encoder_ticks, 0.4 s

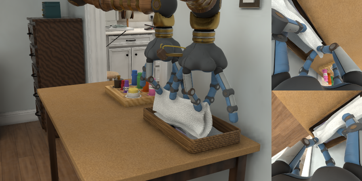R joints 56 67 -103 96 66 -80 34, 665 -308 133, 0 0 -100, 98 18 0, 3, tips 0 -4 178, 115 0 177, 0 18 178, -116 0 177. L joints 10 60 -88 78 60 -86 80, 658 -106 129, 0 0 -100, -98 -19 0, 3, tips 0 13 175, 116 0 177, 0 -10 173, -115 0 177. Torso joints 507. Base. Camera 162 -975 408, 40 88 -27, 91 -41 0
2690,2816,879,3137,2796,1137,2431,3,0,-4,178,115,0,177,0,18,178,-116,0,177,2158,2733,1050,2937,2730,1069,2956,3,0,13,175,116,0,177,0,-10,173,-115,0,177,507,0,0,2048

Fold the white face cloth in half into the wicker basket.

2687,2814,879,3131,2796,1139,2429,0,0,10,170,116,0,176,0,-1,167,-116,0,177,2157,2732,1050,2931,2729,1072,2951,0,0,6,171,116,0,177,0,-1,168,-116,0,177,507,0,0,2048
